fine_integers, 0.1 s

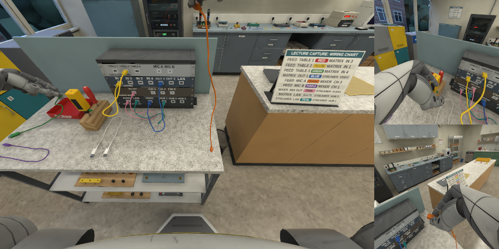R 520 -22 1391, 52 32 -79, 49 -87 -3, 1, tips 16 36 134, 18 57 136, 7 49 67, -11 47 60. L 516 477 1161, 46 -45 -76, -70 -71 0, 17, tips 15 -27 134, 16 -75 136, 7 -47 80, -11 -44 71. Base. Head 0 48. Camera 131 3 1410, 67 0 -74, 0 -100 0
52041,-2208,139116,-27130,-7053,-9220,134,1606,3562,13446,1789,5700,13555,733,4931,6714,-1098,4670,5971,51622,47654,116141,25233,-10333,9198,1717,1471,-2729,13445,1642,-7460,13554,665,-4672,7980,-1079,-4351,7121,0,0,0,12,8361

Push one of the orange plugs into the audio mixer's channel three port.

54170,-941,133135,-27094,-6348,-9078,0,2506,6712,12146,2397,2764,12013,732,4937,6712,-1097,4740,5970,51686,47611,116126,25234,-10344,9189,1726,1514,-2667,13417,1628,-7411,13546,675,-4704,7925,-1077,-4350,7130,7,3,-2,14,8333
